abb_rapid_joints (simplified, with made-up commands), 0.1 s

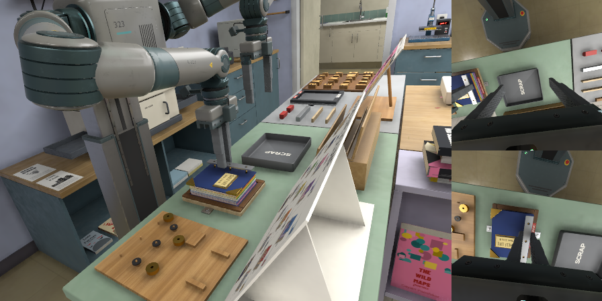R joints 83 30 -99 122 78 -82 90, 475 -92 75, 0 0 -100, -4 100 0, 19. L joints 115 37 -119 130 -83 68 -94, 459 167 191, 0 1 -100, 0 100 1, 121. Torso joints 784. Camera 891 -651 431, -53 73 -42, 83 54 -11
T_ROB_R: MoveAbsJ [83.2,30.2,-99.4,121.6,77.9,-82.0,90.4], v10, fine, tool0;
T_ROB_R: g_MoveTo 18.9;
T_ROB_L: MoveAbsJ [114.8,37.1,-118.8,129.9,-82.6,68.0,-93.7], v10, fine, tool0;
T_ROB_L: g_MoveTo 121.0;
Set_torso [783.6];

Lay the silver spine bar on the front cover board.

T_ROB_R: MoveAbsJ [83.0,30.2,-99.5,121.5,77.6,-81.9,90.4], v10, fine, tool0;
T_ROB_R: g_MoveTo 0.0;
